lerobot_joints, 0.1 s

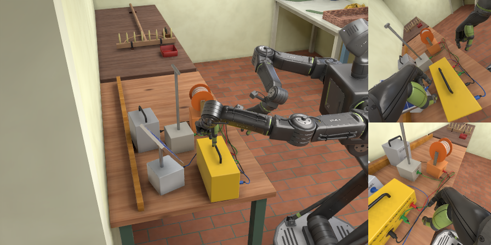R joints 101 16 -100 113 -111 101 -5, 459 -25 1003, 34 32 -88, 36 -91 -19, 17, tips 15 24 125, 15 69 125, 6 43 74, -10 41 66, -22 39 59. L joints 97 20 -83 34 121 -87 -59, 621 149 1081, -9 -3 -100, -21 98 -1, 17, tips 15 -24 124, 15 -69 126, 7 -43 74, -10 -41 66, -21 -39 59. Torso joints 425. Base. Camera 723 1314 1891, 0 -85 -53, -100 2 -3
{"right_j1.pos": 101.4, "right_j2.pos": 15.6, "right_j3.pos": -100.1, "right_j4.pos": 112.9, "right_j5.pos": -110.6, "right_j6.pos": 100.6, "right_j7.pos": -5.0, "right_grip.pos": 17, "right_thumb_x.pos": 14.5, "right_thumb_y.pos": 24.5, "right_thumb_z.pos": 124.8, "right_index_x.pos": 14.9, "right_index_y.pos": 69.1, "right_index_z.pos": 125.5, "right_middle_x.pos": 6.4, "right_middle_y.pos": 43.2, "right_middle_z.pos": 74.1, "right_ring_x.pos": -10.1, "right_ring_y.pos": 40.6, "right_ring_z.pos": 65.9, "right_little_x.pos": -21.6, "right_little_y.pos": 39.3, "right_little_z.pos": 59.3, "left_j1.pos": 96.8, "left_j2.pos": 20.1, "left_j3.pos": -82.6, "left_j4.pos": 34.3, "left_j5.pos": 120.8, "left_j6.pos": -86.9, "left_j7.pos": -59.4, "left_grip.pos": 18, "left_thumb_x.pos": 15.3, "left_thumb_y.pos": -24.2, "left_thumb_z.pos": 124.2, "left_index_x.pos": 15.3, "left_index_y.pos": -69.2, "left_index_z.pos": 125.6, "left_middle_x.pos": 6.6, "left_middle_y.pos": -43.4, "left_middle_z.pos": 73.7, "left_ring_x.pos": -9.5, "left_ring_y.pos": -40.7, "left_ring_z.pos": 65.6, "left_little_x.pos": -21.0, "left_little_y.pos": -39.5, "left_little_z.pos": 59.4, "t1.pos": 425.4, "forward.pos": 0.0, "left.pos": 0.0, "turn_left.pos": 0.0}

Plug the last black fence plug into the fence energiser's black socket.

{"right_j1.pos": 107.3, "right_j2.pos": 24.1, "right_j3.pos": -99.6, "right_j4.pos": 120.5, "right_j5.pos": -107.2, "right_j6.pos": 99.5, "right_j7.pos": -15.7, "right_grip.pos": 18, "right_thumb_x.pos": 14.5, "right_thumb_y.pos": 24.5, "right_thumb_z.pos": 124.8, "right_index_x.pos": 15.1, "right_index_y.pos": 69.4, "right_index_z.pos": 125.4, "right_middle_x.pos": 6.4, "right_middle_y.pos": 43.7, "right_middle_z.pos": 73.6, "right_ring_x.pos": -10.1, "right_ring_y.pos": 40.6, "right_ring_z.pos": 66.0, "right_little_x.pos": -21.4, "right_little_y.pos": 39.2, "right_little_z.pos": 59.5, "left_j1.pos": 96.9, "left_j2.pos": 19.8, "left_j3.pos": -82.6, "left_j4.pos": 33.7, "left_j5.pos": 120.8, "left_j6.pos": -87.1, "left_j7.pos": -59.5, "left_grip.pos": 18, "left_thumb_x.pos": 15.7, "left_thumb_y.pos": -24.0, "left_thumb_z.pos": 124.5, "left_index_x.pos": 15.4, "left_index_y.pos": -68.6, "left_index_z.pos": 125.4, "left_middle_x.pos": 6.5, "left_middle_y.pos": -43.4, "left_middle_z.pos": 73.3, "left_ring_x.pos": -9.6, "left_ring_y.pos": -40.7, "left_ring_z.pos": 64.9, "left_little_x.pos": -20.7, "left_little_y.pos": -39.4, "left_little_z.pos": 59.4, "t1.pos": 425.1, "forward.pos": 0.0, "left.pos": 0.0, "turn_left.pos": 0.0}
